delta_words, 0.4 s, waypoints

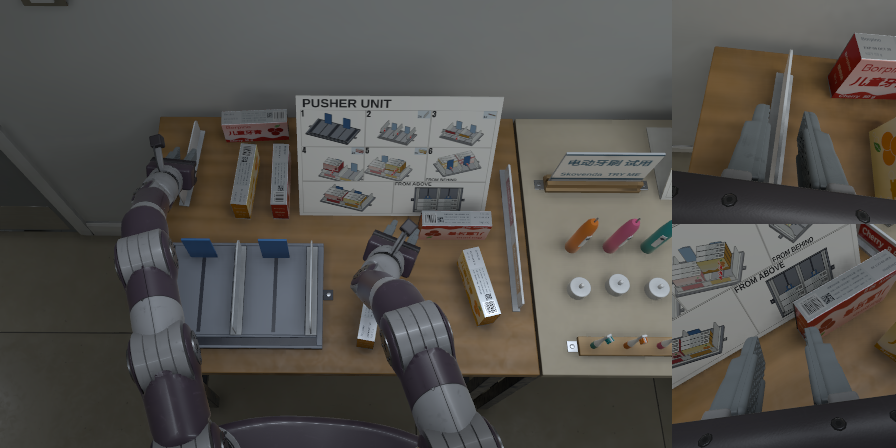R 139 1286 511, 32 63 71, 91 -1 -41, 36. L -337 1355 724, 9 62 78, 99 0 -12, 26. Base. Camera 2254, 0 92 38, 100 0 0

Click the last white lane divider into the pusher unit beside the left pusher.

R right 0 tipaway 0 L right 2 down 28 away 14 tipaway 0 B500500500
